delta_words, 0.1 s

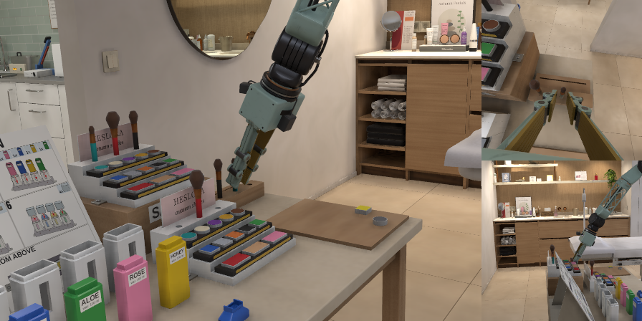R -21 377 1347, -40 87 29, 59 0 81, 28. Camera 455, -1 25 97, 100 5 0

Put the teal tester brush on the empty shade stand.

R left 2 down 2 away 1 tipaway 1 close 28
